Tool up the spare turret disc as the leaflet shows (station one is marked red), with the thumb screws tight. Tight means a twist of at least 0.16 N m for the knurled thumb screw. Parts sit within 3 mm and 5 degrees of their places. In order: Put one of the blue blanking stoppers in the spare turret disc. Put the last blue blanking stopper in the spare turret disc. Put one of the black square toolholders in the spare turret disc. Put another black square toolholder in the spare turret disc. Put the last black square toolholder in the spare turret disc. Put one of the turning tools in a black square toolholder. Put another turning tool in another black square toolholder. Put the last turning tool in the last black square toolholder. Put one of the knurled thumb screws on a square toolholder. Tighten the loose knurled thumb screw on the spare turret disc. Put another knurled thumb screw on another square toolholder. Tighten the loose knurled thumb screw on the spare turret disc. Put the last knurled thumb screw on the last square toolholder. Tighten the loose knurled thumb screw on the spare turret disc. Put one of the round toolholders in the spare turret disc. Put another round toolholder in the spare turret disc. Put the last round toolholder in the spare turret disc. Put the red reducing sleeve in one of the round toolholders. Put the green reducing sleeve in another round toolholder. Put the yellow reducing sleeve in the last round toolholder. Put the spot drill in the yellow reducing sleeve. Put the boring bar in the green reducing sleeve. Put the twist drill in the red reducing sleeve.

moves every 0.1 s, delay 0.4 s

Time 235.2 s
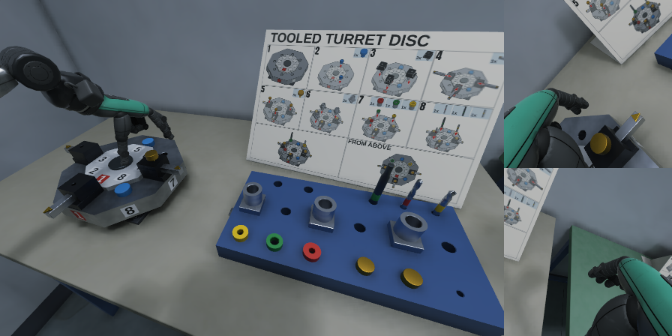C540 R619521271500600500567500574096t515488623i521606624m504606625r487607622l472604602e624530195 L437568352500600501446501416096t515513623i523394624m506393625r490460566l479461559e377535264 E517532

Lt500487500i500512500m500513500
L500500500t500487500i501511500m500512500
Lt500487500i500511500m500512500
Lt500487500i500512500m500512500
L500500500t500488500i500511500m500512500
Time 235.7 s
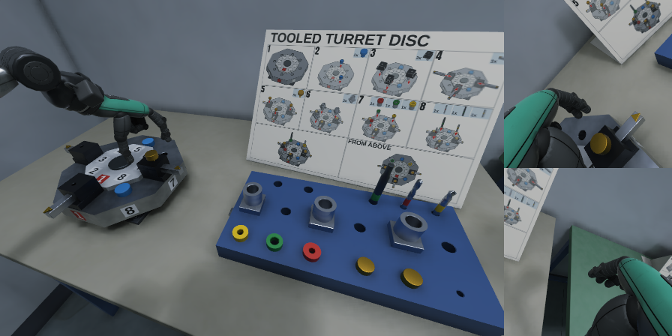C540 R619521271500600500567500574096t515488623i521606624m504606625r487607622l472604602e624530195 L437569352500600501446501416076t515498624i523406625m506406625r490460566l479461559e377535264 E517532

Li500512500m500511500
Lt500497500i500502500m500502500
Lt501485497i499507499m500507498r500500498l500500498
Lt500502500i500501500m500501500r500500501l500501500
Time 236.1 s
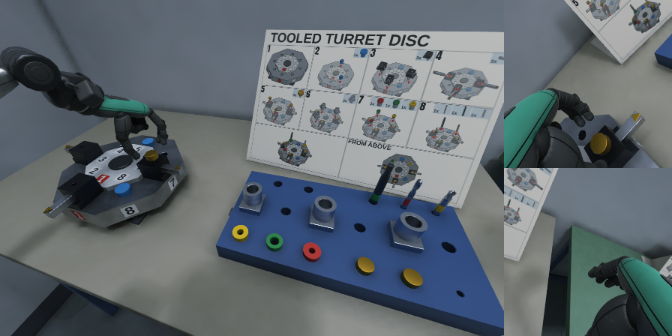C540 R619521271500600500567500574096t515488623i521606624m504606625r487607622l472604602e624530195 L437569353500600501446501416046t515482624i524421626m506421625r490460566l479461559e377535264 E517532

Lt500492498i500508499m500506499r500500499l500500499
Lt499506501i501500500m500499501r500500501l500500501
hold
L500501500m500498501
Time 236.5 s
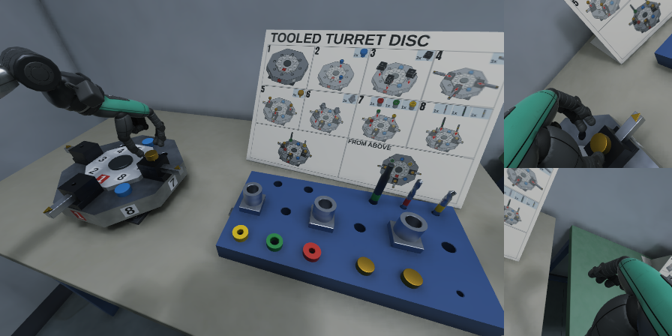C540 R619521271500600500567500574096t515488623i521606624m504606625r487607622l472604602e624530195 L437569353500600501446501416028t516471623i523429625m506429624r490460565l479461559e377535264 E517532

L500503500
L500504500
L501505499
L501506499
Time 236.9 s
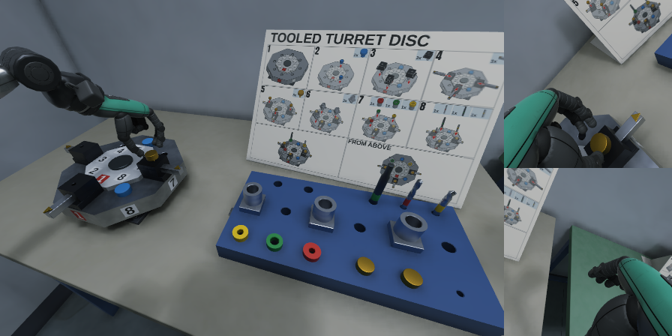C540 R619521271500600500567500574096t515488623i521606624m504606625r487607622l472604602e624530195 L437569353500600501446501416033t515476624i524429625m506429625r490460566l478461559e377535264 E517532

L501506499499500500500
L501505500
L501505500
L500503500
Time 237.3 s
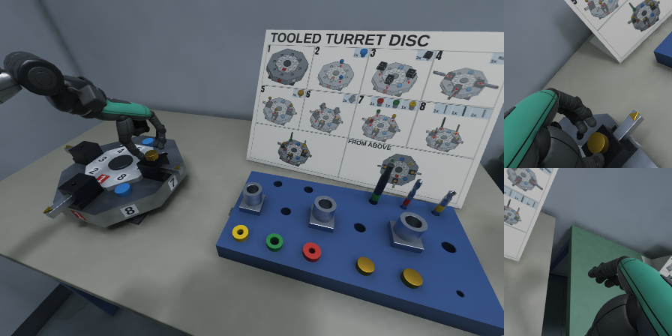C540 R619521271500600500567500574096t515488623i521606624m504606625r487607622l472604602e625530195 L437571352500600501446500416034t515477624i524429625m506428625r490460566l478461559e377535263 E517532

hold
hold
Lm500501500
Lt500495500i500504500m500505500
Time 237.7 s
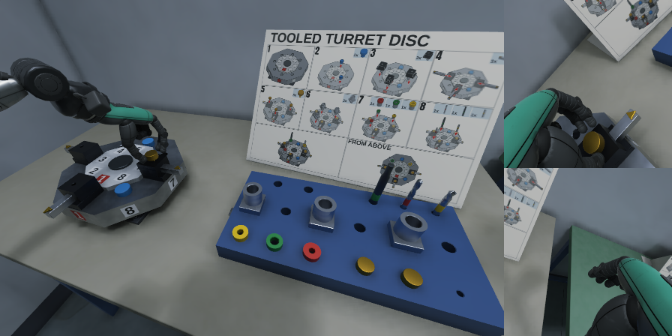C540 R619521271500600500567500574096t515488623i521606624m504606625r487607622l472604602e624530195 L438573352500600500446500416034t515477624i524429625m506428625r490460566l478461559e377535264 E517532

hold
Li500504500m500505500
Lt500502500i500504500m500505500
Li500504500m500505500
Li500504500m500505500
Li500504500m500501500
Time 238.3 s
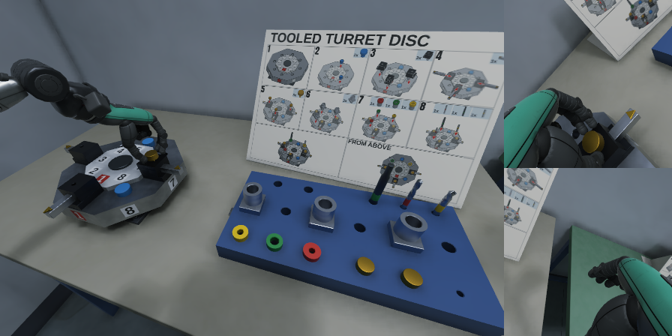C540 R619521271500600500567500574096t515488623i521606624m504606625r487607622l472604602e625530195 L437573352500600500446500416027t515474624i524432625m506433625r490460566l478461559e377535264 E517532

Li500504500
Li500504500
Lt501492499i499503499m500505498
Lt502480495i498508497m500511496r500500497l501500498
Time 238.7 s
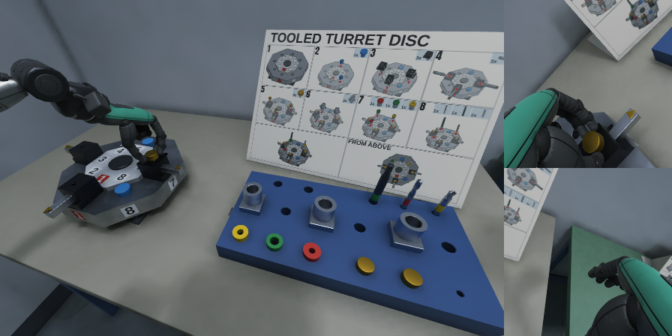C540 R619521271500600500567500574096t515488623i521606624m504606625r487607622l472604602e624530195 L438573352500600500446500416025t514476624i524437625m506437626r490460566l478461559e377535264 E517532

Lt503473491i497512495m499514494
L500500499500507500500t502476493i498511496m499512495r500500497l501500497
L500500500500517500500i498512496m499513495r500500497l501500497
L500500500500525500500i498513496r500500497
L500500500500528500500r500500497l500500498
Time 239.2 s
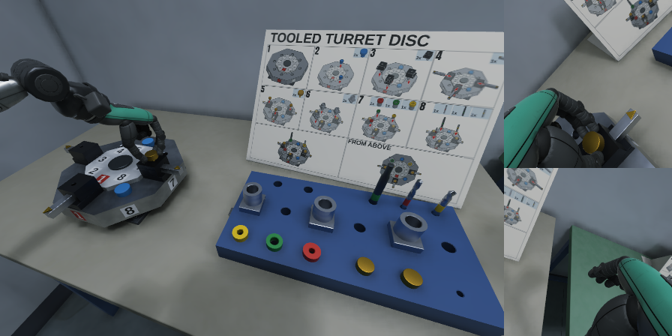C540 R619521271500600500567500574096t515488623i521606624m504606625r487607622l472604602e624530195 L438573352500600500446500416020t515474624i524439625m507438625r490460564l479461558e377535264 E517532

L500500500500528500500r500500497l500500498
L499500500500528500500t502473491i498514495m500514494l500500498
L499500500500528500500t502470489i498516494m500515493r500499498l500499498
L499500500500528500500t502467487i498518493m499516492
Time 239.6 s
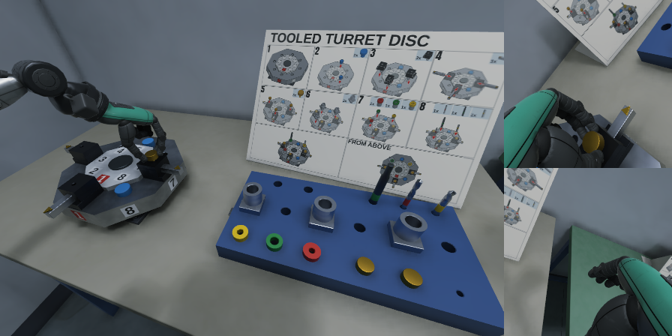C540 R619521271500600500567500574096t515488623i521606624m504606625r487607622l472604602e624530195 L438573352500600500427500431020t515473624i523439625m506439625r490460561l479461555e378535266 E517532

L500500500500528500500t500467487m499516492r499499498l500499499
L500500500500528500500r499499499l500499499
L500500500500528500500t497468486i496517493
L499500500500528500500
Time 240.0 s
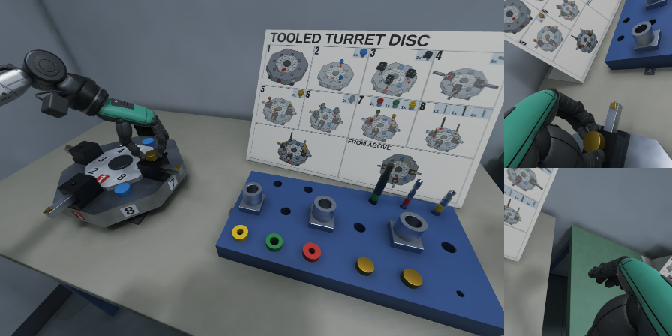C540 R619521271500600500567500574096t515488623i521606624m504606625r487607622l472604602e624530195 L437573352500600500407500464019t518473624i524439625m506440625r491459558l479460553e381537273 E517532

L499499500500524500500t494468487r500499499l500499499
L500500500500492500500
hold
Lt491468487m500513493r500499500
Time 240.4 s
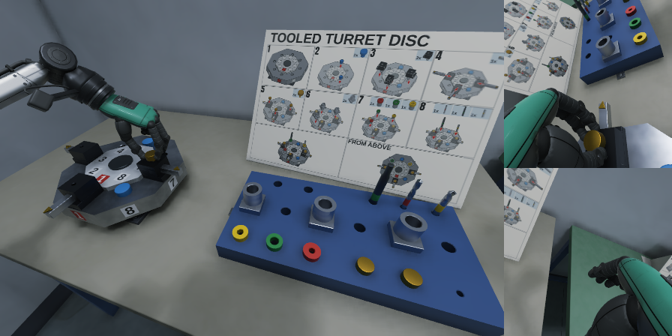C540 R619521271500600500567500574096t515488623i521606624m504606625r487607622l472604602e624530195 L438573352500600500400500502018t521472624i525438625m506441625r490459557l478459552e386539281 E517532

L500500500t494469487m500516492
hold
Lt496480494i497511497m499510496
Lt499496499i499502499m499502499
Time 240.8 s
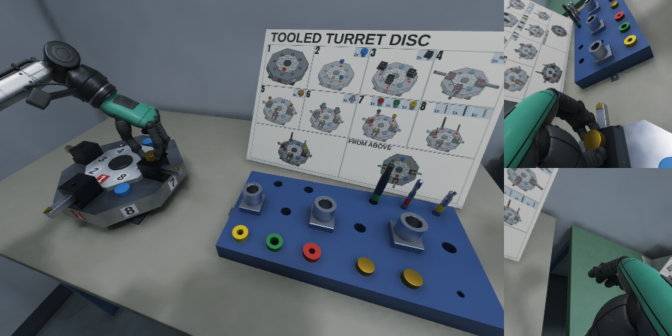C540 R619521272500600500567500574096t515488623i521606624m504606625r487607622l472604602e625530196 L438573353500600500400500500018t519472624i525438625m506440625r490458556l478458551e385539280 E517532

Lt500500499i500499500m499499500
Lt500501500i500498500m500498500
Lt499501500i500498500m500498500
Lt499502500i500498500m500497500
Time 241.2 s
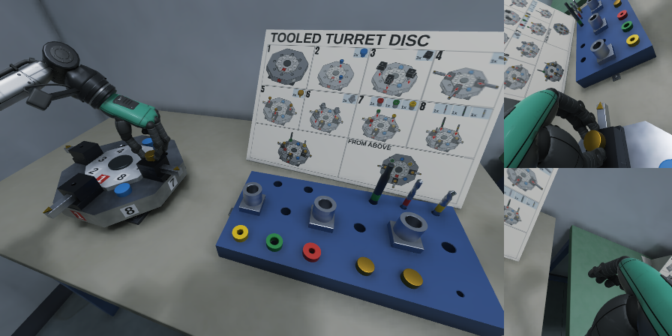C540 R619521271500600500567500574096t515488623i521606624m504606625r487607622l472604602e624530195 L438573352500600500400500500019t519473624i525438626m506440625r490457556l478458551e384539280 E517532

Lt498503500i500495500m500493500r500502502l500501502
Lt497502500i499496500r500501504l500501503
Lt497500500m500496500l501502506
Lt498498500r500501507l500501504
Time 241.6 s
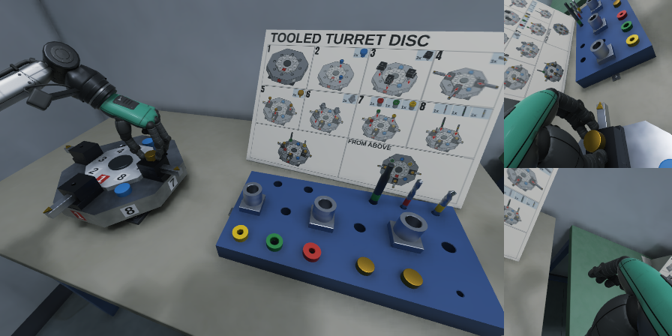C540 R619521271500600500567500574096t515488623i521606624m504606625r487607622l472604602e624530195 L438573352500600500400500500025t519475624i525435626m506437626r490457556l478458551e385539280 E517532

L500497500r500501505l500500502
L500491500r500501504l500500502
L500486500t499499500r500500502
L500485500
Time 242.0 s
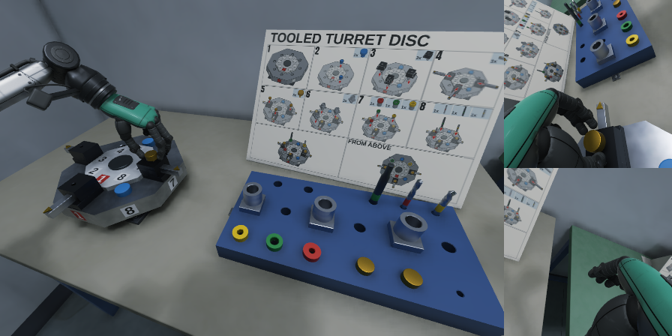C540 R619521271500600500567500574096t515488623i521606624m504606625r487607622l472604602e624530195 L438573352500600500400500500031t516477624i524431626m506431626r490459561l478460556e385539280 E517532

L500488500r500500501l501500501
L500493500
hold
Ll500501501
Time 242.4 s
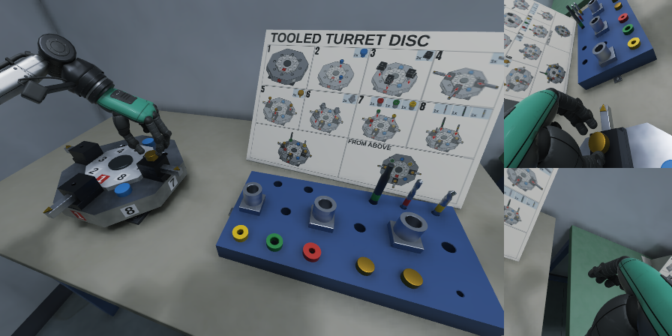C540 R619521271500600500567500574096t515488623i521606624m504606625r487607622l472604602e624530195 L438569352500600500400500500029t515475624i524431626m506431626r490460565l478460558e385538281 E517532

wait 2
Lt500503501i500496501m500502499
Lt500512502i498485502m499514489
Lt499525501i495475501m499524471
Lt500529499i492473498m500521458
Lt500526497i494478496m501509465
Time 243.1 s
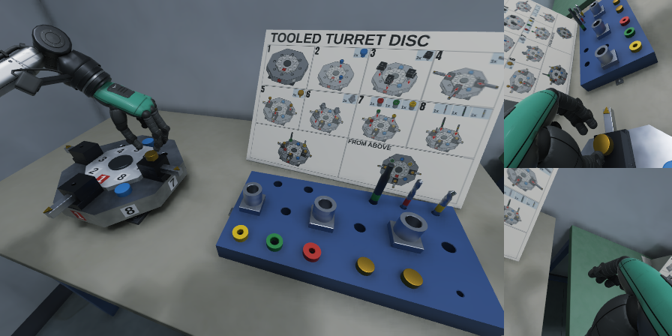C540 R619521271500600500567500574096t515488623i521606624m504606625r487607622l472604602e624530195 L438567352500600500400500500030t515476624i524431626m506431625r490460566l478461559e385538281 E517532

Li496487497m501502482
Lm501502493
Lm500501495
L500499499t500499500i499501500
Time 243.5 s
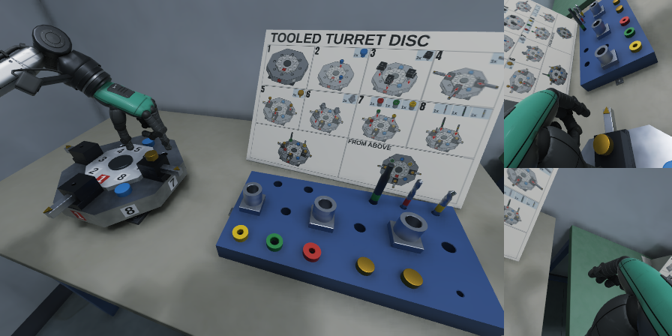C540 R619521271500600500567500574096t515488623i521606624m504606625r487607622l472604602e625530195 L438567352500600500400500500063t515505625i517400625m505456583r490460566l478461559e385538281 E517532

L506496496500499500500t500493501i499506501m500499498
L516492491500497500500t500488501i500510501
L532494484500493500500t500485501i500510500
L546499476500489500500t500487500
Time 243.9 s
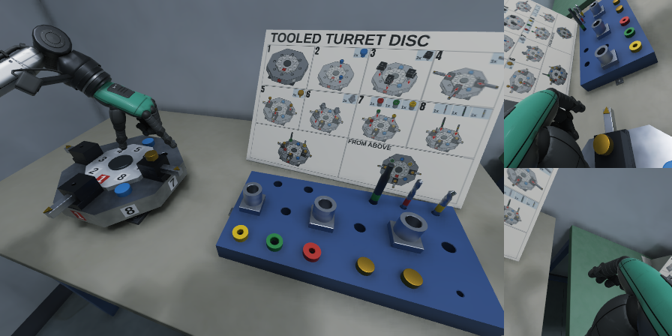C540 R619521271500600500567500574096t515488623i521606624m504606625r487607622l472604602e624530195 L438567352500600500400500500071t515512623i515396624m506457575r490460566l478461559e385538281 E517532

L555504471500487500500t500487500i500508499
L560505468500486500500t500486500i500511500
L561505468500485500500t500488500i500512500
L562505468500485499500t500496500i500511500e506500511
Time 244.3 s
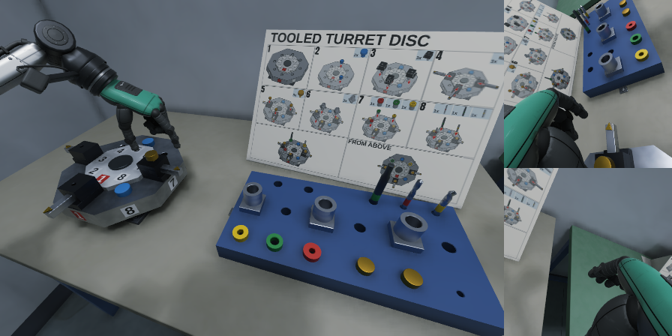C540 R619521271500600500567500574096t515488623i521606624m504606625r487607622l472604602e625530195 L449565347500600500400500491049t515496624i515409626m506456574r490460566l478461559e384538279 E517532

L562505468500486499500t500498500i500505500
L562505467501486499500t500499500i500503500
L562505467501486499500t500498500
L561505468500485499500t500497500i500505500m500500499
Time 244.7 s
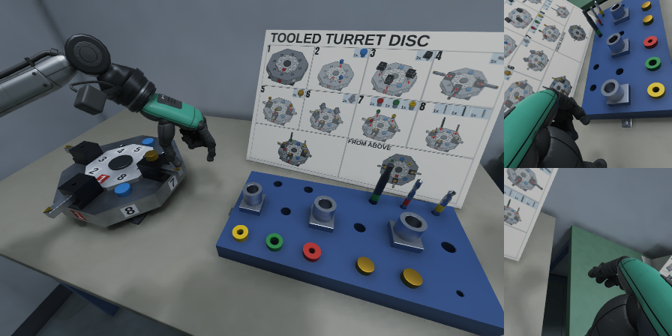C540 R619521271500600500567500574096t515488623i521606624m504606625r487607622l472604602e625530195 L473567334499600500404499471029t515483624i515422625m506456574r490460566l478461559e385538281 E517532

L561505468500485500500t500499500i500501500m500500499e547501543
L561506468500485500500t500499500m500500501e557498543
L562505468500486500500m500500501
L561506468500486499500
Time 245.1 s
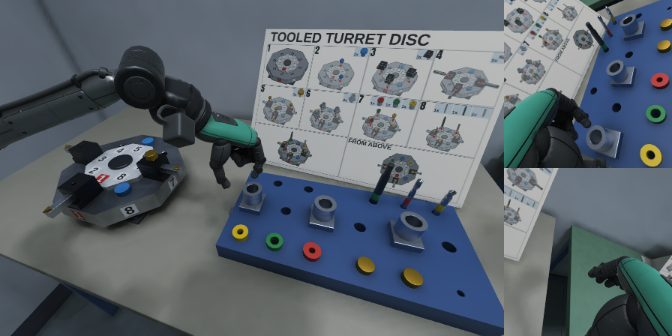C540 R619520271500600500567500574096t515488623i521606624m504606625r487607622l472604602e625530195 L498569321500600500412500453026t515482624i515426625m506456574r490460566l478461559e396539294 E517532

L561505468501485499500
L561505467501485499500e585493517
L562505467500486500500e587491507
L561505468500486500500e585493497
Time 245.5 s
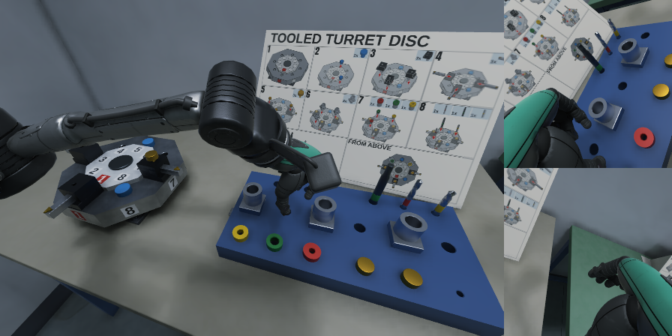C540 R619521272500600500567500574096t515488623i521606624m504606625r487607622l472604602e624530195 L523572308499600499423499437025t515481624i515426625m506457575r490460566l478461559e422539310 E517532

L555511470500487499500e574499490
L546519474501488499500e561504486
L530525484e538508488
L514527492500497500500
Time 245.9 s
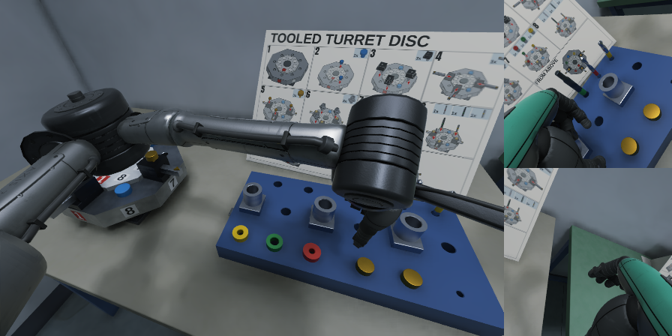C540 R619521272500600500567500574096t515488623i521606624m504606625r487607622l472604602e624530195 L548574296499600499437499422025t515481624i515426625m506457575r490460566l478461559e456536314 E517532

L503519498
L499510499
hold
hold
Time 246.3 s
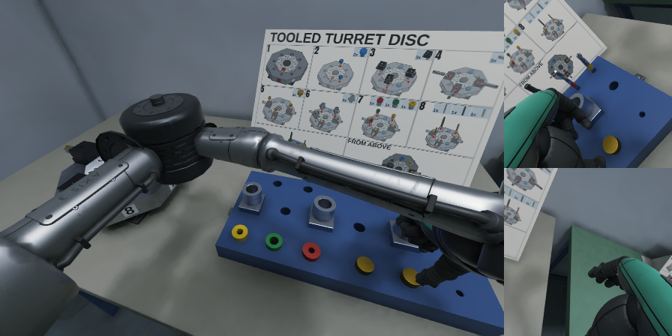C540 R619521272500600500567500574096t515488623i521606624m504606625r487607622l472604602e624530195 L562583288499600500446500416025t515481624i515426625m506457575r490460566l478461559e474539310 E517532

hold
L500507502500500499500
L500515503
L500520502
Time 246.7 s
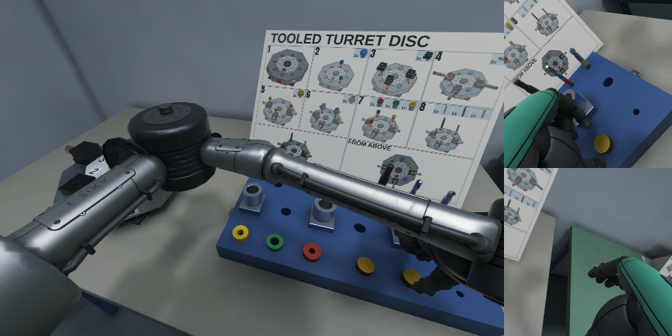C540 R619521272500600500567500574096t515488623i521606624m504606625r487607622l472604602e624530195 L562586288499600500446499416025t515481624i515426625m506457575r490460566l478461559e474540309 E517532

L500517501
L500511500
hold
L500500499
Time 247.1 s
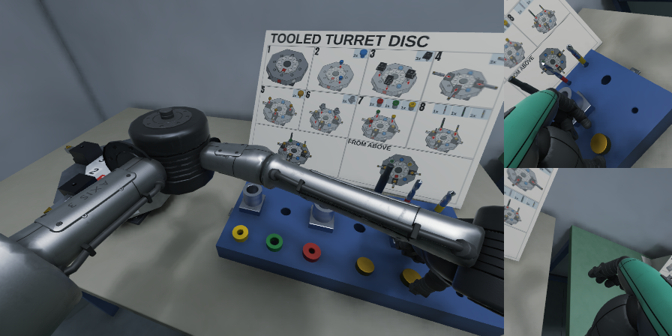C540 R619521272500600500567500574096t515488623i521606624m504606625r487607622l472604602e625530195 L562591289500600500446500416025t515481624i515426625m506457575r490460566l478461559e474543309 E517532

hold
hold
Lt500495500i500505500
hold
Lt500495500i500505500
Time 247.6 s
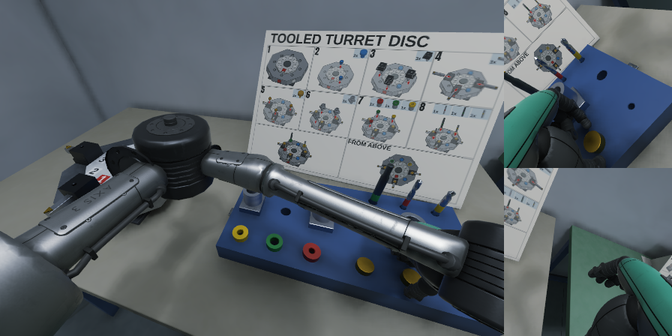C540 R619521272500600500567500574096t515488623i521606624m504606625r487607622l472604602e624530195 L562594289500600500446500416025t515481624i515426625m506457575r490460566l478461559e474544309 E517532

Lt500496500i500506500
Lt500496500i500506500
Lt500496500i500506500
Lt500496500i500507500
Lt500499499i500503499
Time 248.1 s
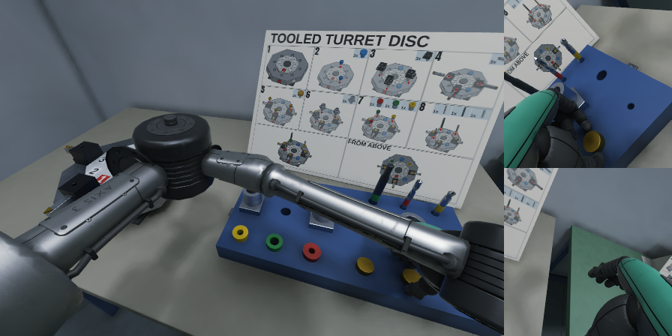C540 R619521272500600500567500574096t515488623i521606624m504606625r487607622l472604602e624530195 L562594289500600500446500416018t515476624i515430626m506457575r490460566l478461559e474544309 E517532

Lt500493498i501509497m500500498r500500499l500500499
Lt501486496i502515495m500500497r500500497l501500497
Lt502482495i503517495m500500497
Lm500500497r500500497l501499497
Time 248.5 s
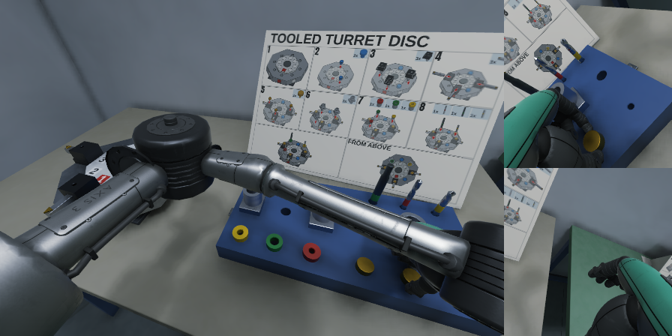C540 R619521272500600500567500574096t515488623i521606624m504606625r487607622l472604602e624530195 L562593289500600500446500416013t515473625i515434626m506457575r490460566l478461559e474544309 E517532

L500496500m500500497r500500497l501499498
L500488500m500500497l500499498
L500478500m500500497r500500497l500500498e501488501
L500471500e501484501
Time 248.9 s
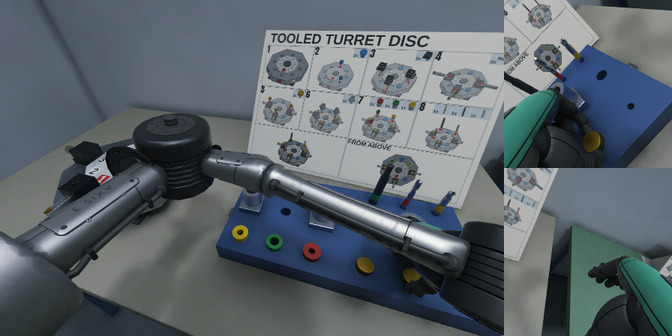C540 R619521272500600500567500574096t515488623i521606624m504606625r487607622l472604602e624530195 L562594289500600500446500416012t515473624i515436625m506456572r490460563l479461557e474544309 E517532

L496468503500499500500m500500497r500499497l500499498
L488466508500497500500
L474471519500494500500m500500497r500499498l500499498
L458480531500491500500
